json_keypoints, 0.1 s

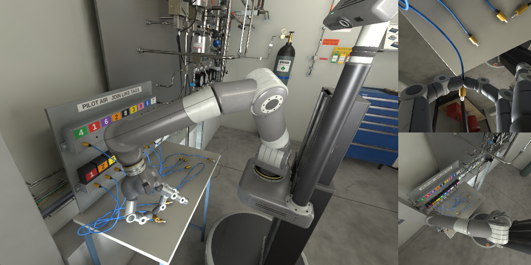R 372 439 847, -27 -4 -96, -43 -89 16, 0, tips 0 -15 158, 30 107 171, 0 7 160, -30 106 171. Camera 97 750 1353, 36 -82 -45, -90 -43 6
{"arm": {"points": [404.8, 443.9, 962.8, 376.5, 447.5, 845.9, 368.0, 429.7, 849.1], "thumb": [0.0, -15.1, 157.7], "index": [30.3, 107.3, 170.8], "middle": [0.0, 6.7, 160.2], "ring": [-30.3, 106.2, 171.5]}}

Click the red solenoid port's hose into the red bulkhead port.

{"arm": {"points": [416.6, 428.7, 985.1, 380.2, 440.0, 870.9, 368.3, 424.4, 874.9], "thumb": [0.0, -7.6, 153.2], "index": [30.3, 107.8, 170.4], "middle": [0.0, -4.8, 153.2], "ring": [-30.3, 108.2, 170.5]}}
